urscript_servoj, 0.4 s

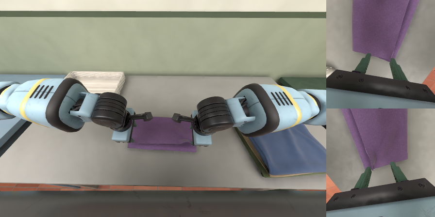R joints 115 38 -96 131 69 -87 8, 405 -125 66, 23 -1 -97, 97 -5 23, 55. L joints 121 38 -102 129 72 -81 1, 416 130 67, 21 -1 -98, -98 4 -21, 55. Torso joints 385. Base. Head 0 50. Camera 199 0 483, 64 0 -77, 0 -100 0
servoj([2.0108, 0.6566, -1.6793, 2.2877, 1.2126, -1.5156, 0.1315]) # right
rq_move(126) # right
servoj([2.1126, 0.6687, -1.7787, 2.2545, 1.2646, -1.4066, 0.0107]) # left
rq_move(127) # left
set_torso([0.385])
set_base([0.000, 0.000, 0.0000])
set_head([-0.0006, 0.8735])

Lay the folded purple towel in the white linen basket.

servoj([2.0145, 0.6384, -1.6735, 2.1089, 1.3370, -1.4717, -0.0333]) # right
rq_move(102) # right
servoj([2.0989, 0.6360, -1.7642, 2.0909, 1.3626, -1.3894, -0.1324]) # left
rq_move(103) # left
set_torso([0.384])
set_base([0.000, 0.000, 0.0001])
